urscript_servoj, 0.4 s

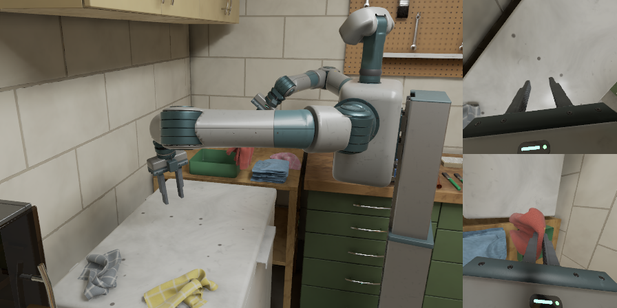R joints 101 64 -97 140 -123 75 -16, 566 -273 256, 64 8 -77, 76 9 64, 13. L joints 95 38 -107 93 -80 68 21, 650 194 110, 0 -17 -99, -51 -85 15, 50. Torso joints 762. Base. Camera -35 1243 665, 38 -87 -30, -91 -40 1
servoj([1.7625, 1.1214, -1.6957, 2.4481, -2.1507, 1.3057, -0.2717]) # right
rq_move(229) # right
servoj([1.6574, 0.6701, -1.8704, 1.6190, -1.4036, 1.1861, 0.3668]) # left
rq_move(156) # left
set_torso([0.762])
set_base([0.000, 0.000, 0.0000])

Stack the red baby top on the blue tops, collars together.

servoj([1.7656, 1.3262, -1.6876, 2.4197, -2.0809, 1.1943, -0.5126]) # right
rq_move(242) # right
servoj([1.6584, 0.6697, -1.8702, 1.6187, -1.4033, 1.1871, 0.3669]) # left
